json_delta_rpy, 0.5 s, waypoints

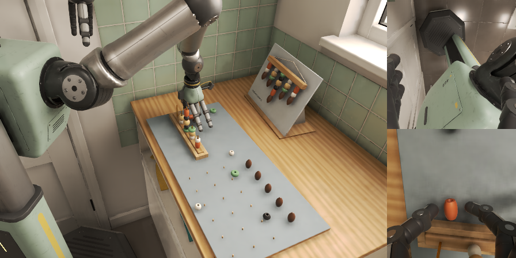R 421 -440 31, 4 3 -100, -71 -70 -5, 35, tips 0 -27 145, 23 102 129, 0 26 146, -23 102 129. L 226 -169 411, -22 3 -98, -82 -55 16, 126, tips 0 76 145, 23 -74 147, 0 -74 147, -23 -74 147. Camera -516 -632 728, 77 15 -63, 20 -98 1

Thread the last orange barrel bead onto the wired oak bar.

{"right": {"position": {"x": -0.6, "y": 0.7, "z": -1.2}, "rotation": {"roll": 0.1, "pitch": 0.0, "yaw": 0.0}, "grip": 0.13, "thumb": {"thumb_x": 0.0, "thumb_y": 10.8, "thumb_z": 0.0}, "index": {"index_x": 0.0, "index_y": 0.7, "index_z": 0.1}, "middle": {"middle_x": 0.0, "middle_y": -9.9, "middle_z": -0.2}, "ring": {"ring_x": 0.0, "ring_y": 0.1, "ring_z": -0.1}}, "left": {"position": {"x": 0.2, "y": 0.3, "z": 0.9}, "rotation": {"roll": -0.1, "pitch": 0.0, "yaw": 0.0}}}
